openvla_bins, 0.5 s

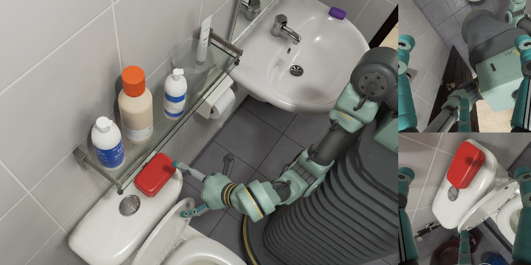R -19 145 1053, -62 -5 78, 51 73 45, 142, tips 0 -82 146, 71 41 147, -71 41 147. L 506 132 498, -10 46 88, -80 -56 20, 142, tips 0 82 147, 71 -41 147, -71 -41 147. Camera 1955, 10 -46 -88

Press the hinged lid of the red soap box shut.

done
